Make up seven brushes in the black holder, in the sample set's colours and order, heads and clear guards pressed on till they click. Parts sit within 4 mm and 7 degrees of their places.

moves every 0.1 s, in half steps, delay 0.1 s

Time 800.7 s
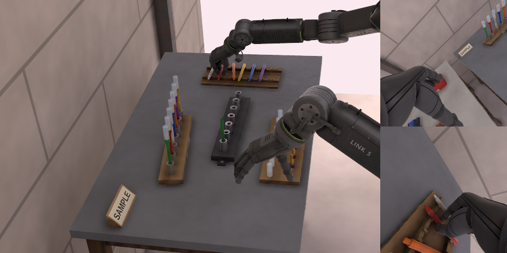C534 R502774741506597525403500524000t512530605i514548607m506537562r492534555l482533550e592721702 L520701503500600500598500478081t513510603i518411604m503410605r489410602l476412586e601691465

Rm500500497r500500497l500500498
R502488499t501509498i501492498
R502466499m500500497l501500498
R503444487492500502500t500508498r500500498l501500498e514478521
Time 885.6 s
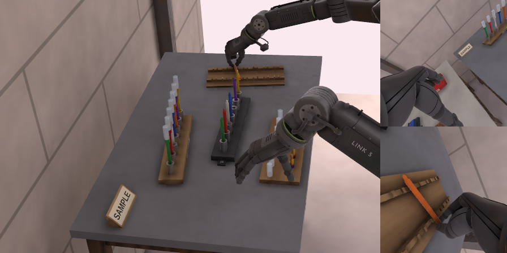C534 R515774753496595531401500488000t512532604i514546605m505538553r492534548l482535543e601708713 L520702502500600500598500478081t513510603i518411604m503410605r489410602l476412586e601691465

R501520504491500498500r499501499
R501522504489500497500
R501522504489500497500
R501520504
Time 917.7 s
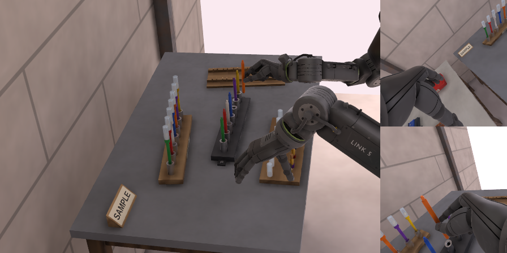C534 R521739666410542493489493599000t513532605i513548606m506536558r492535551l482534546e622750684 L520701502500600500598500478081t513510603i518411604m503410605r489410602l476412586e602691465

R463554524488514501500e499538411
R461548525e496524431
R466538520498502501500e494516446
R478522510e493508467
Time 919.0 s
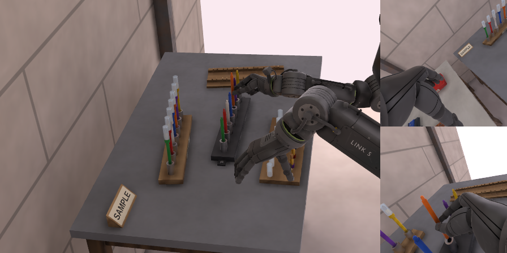C534 R512753671409542499499500600000t513532605i513548606m506536558r492535551l482534546e622759663 L520701502500600500598500478081t513510603i518411604m503410605r489410602l476412586e602691465

R502536501
R502536499
R502534499e507500502
R502528499
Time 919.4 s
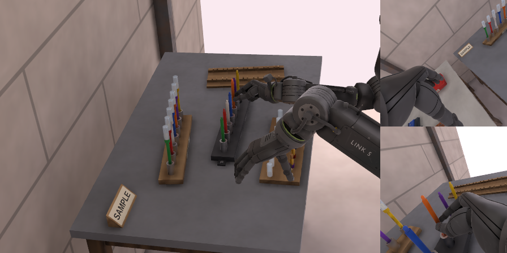C534 R513759671409542499499499600000t513533604i513549606m506536558r492535552l482534546e624760662 L520701502500600500598500478081t513510603i518411604m503410605r489410602l476412586e602691465

R501522502
R501514502
Rt500502500i501496499
R500504500i501496498
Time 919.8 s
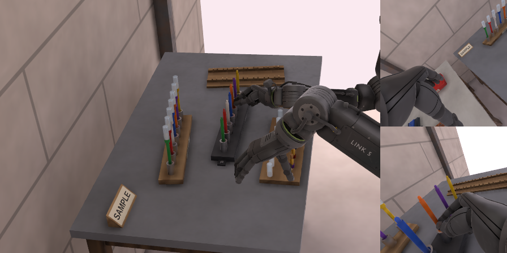C534 R513763671409542499499499600000t513535603i513547606m506536558r492535552l482534546e625760662 L520701502500600500598500478081t513510603i518411604m503410605r489410602l476412586e602691465

hold
hold
hold
Ri500499500
Rt500501500i500499500
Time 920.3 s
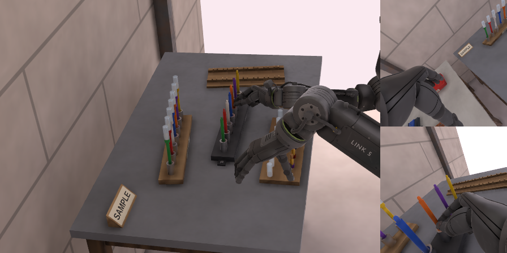C534 R513763671409542499499500600000t513535604i514545605m506536558r492535552l482534546e625760662 L520701502500600500598500478081t513510603i518411604m503410605r489410602l476412586e602691465

Rt500499500i500501500
Rt500498500i500501500
Rt500497500i500502500
Rt500496500i500503500
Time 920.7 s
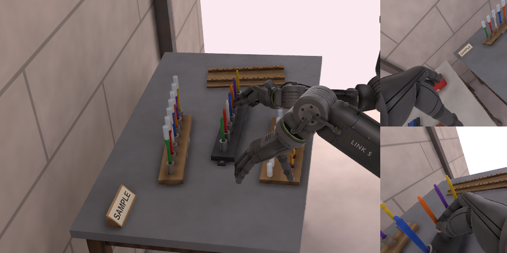C534 R513763671409542499499500600000t513534604i514547605m506536558r492535552l482534546e625760662 L520701502500600500598500478081t513510603i518411604m503410605r489410602l476412586e602691465

Rt500490500i499508500m500500502r500500501l500500501
Ri499508500r500500502l500499502
Rt500494500i499505500l500499502
Rm500500502r500500502l501499502
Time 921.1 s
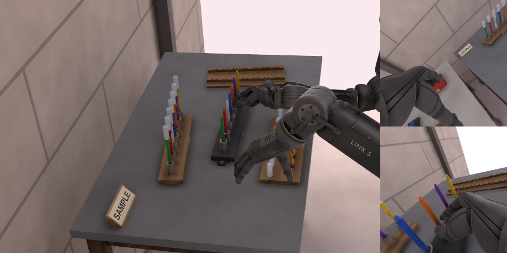C534 R512763671409542499499500600007t512525604i513554605m506536560r492535553l482534548e625760662 L520701502500600500598500478081t513510603i518411604m503410605r489410602l476412586e602691465

R515492500l500500501
R537476500m500500502l500500501
R556454491r500499501l500500501
R562432475
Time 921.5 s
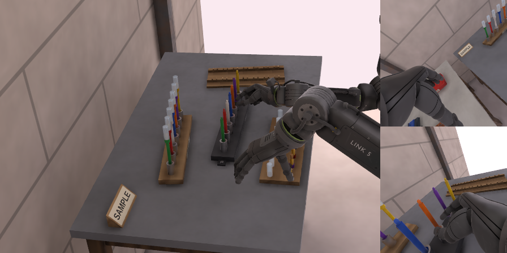C534 R516761671409542499499500600009t513524604i513555605m506536562r492535555l482533549e627760663 L520702502500600500598500478081t513510603i518411604m503410605r489410602l476412586e602691465

R555428458
R548442448
R535464453
R521484471501500502500
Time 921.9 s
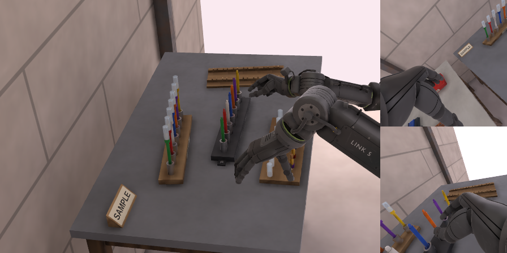C534 R525750664409543499498500600009t513524604i513555605m506536562r492534555l482533550e632760660 L520702502500600500598500478081t513510603i518411604m503410605r489410602l476412586e602691465

hold
R503500497
hold
hold
Rt500499501i500502501m499500501
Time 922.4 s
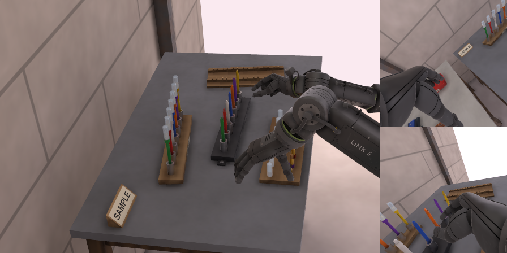C534 R527748661409542499499499600009t513524604i513555605m506536562r492534555l482533550e634760657 L520701502500600500598500478081t513510603i518411604m503410605r489410602l476412586e602691465

Rt500492502i500510502m499501510
Rt500480502i501521502m498508527
Rt500471499i503527499m498532539
Rt500473497i506524497m499549532
Rm501542515
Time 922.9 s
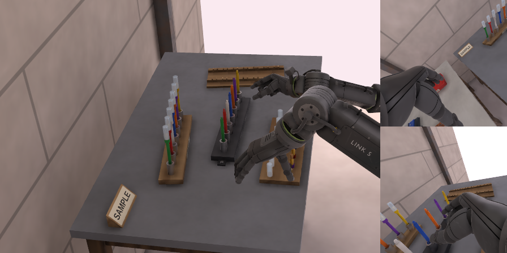C534 R527748661409542499499499600040t512506606i514575607m504544590r492534555l482533550e634760657 L520701502500600500598500478081t513510603i518411604m503410605r489410602l476412586e602691465

Ri504506498m502527502
hold
Ri501501500
Rm501501500
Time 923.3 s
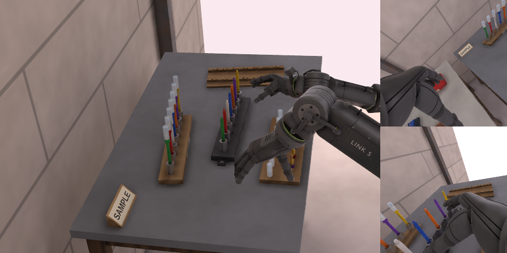C534 R527748661409542499499499600080t512490603i519588604m505589605r492534555l482533550e634760657 L520701502500600500598500478081t513510603i518411604m503410605r489410602l476412586e602691465

hold
hold
R517504493507490496500t500506501i500496501m500497500e526498497
R530506488514478492500t500512501i500490501m500492500e551494503
